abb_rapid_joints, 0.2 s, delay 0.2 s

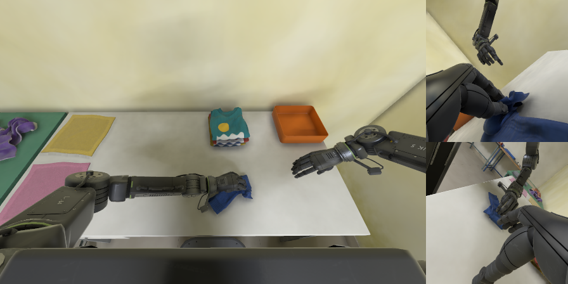R joints 93 79 -126 95 -38 64 69, 364 -343 892, -3 17 -98, -17 97 17, 81, tips 13 -11 103, 18 89 104, 3 90 105, -10 90 102, -24 88 86. L joints 43 28 -99 93 34 17 8, 340 -115 813, 9 -70 -71, -10 70 -71, 2, tips 12 -31 106, 16 -46 107, 3 -46 107, -11 -38 102, -23 -40 92. Torso joints 763. Base. Head 0 54. Camera 126 -2 1423, 58 0 -81, 0 -100 0
T_ROB_R: MoveAbsJ [92.6,78.7,-125.5,94.9,-38.5,63.6,68.6], vmax, fine, tool0;
T_ROB_R: g_MoveTo 80.6;
T_ROB_R: Set_thumb [12.5,-10.7,103.1];
T_ROB_R: Set_index [17.9,88.8,104.1];
T_ROB_R: Set_middle [3.4,89.8,105.2];
T_ROB_R: Set_ring [-10.3,89.7,102.0];
T_ROB_R: Set_little [-24.0,87.8,85.6];
T_ROB_L: MoveAbsJ [42.8,27.6,-99.3,92.9,33.9,16.5,8.1], vmax, fine, tool0;
T_ROB_L: g_MoveTo 2.3;
T_ROB_L: Set_thumb [11.9,-31.3,105.6];
T_ROB_L: Set_index [16.3,-46.3,106.6];
T_ROB_L: Set_middle [3.3,-46.0,107.0];
T_ROB_L: Set_ring [-10.7,-38.1,102.4];
T_ROB_L: Set_little [-22.8,-40.0,91.7];
Set_torso [762.8];
Set_base [0.0,0.0,0.0];
Set_head [-0.1,54.3];

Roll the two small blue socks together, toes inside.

T_ROB_R: Set_thumb [12.6,-10.1,103.0];
T_ROB_R: Set_index [17.8,88.7,104.1];
T_ROB_R: Set_middle [3.5,89.1,104.9];
T_ROB_R: Set_ring [-10.4,89.9,101.9];
T_ROB_R: Set_little [-23.7,87.4,86.3];
T_ROB_L: MoveAbsJ [43.0,28.0,-99.1,93.8,34.0,15.3,8.1], vmax, fine, tool0;
T_ROB_L: g_MoveTo 24.7;
T_ROB_L: Set_thumb [12.7,-19.5,104.1];
T_ROB_L: Set_index [17.5,-59.9,105.2];
T_ROB_L: Set_middle [3.8,-58.7,105.4];
T_ROB_L: Set_ring [-11.2,-57.3,102.7];
T_ROB_L: Set_little [-24.2,-56.8,92.3];
Set_base [-0.1,0.2,0.0];
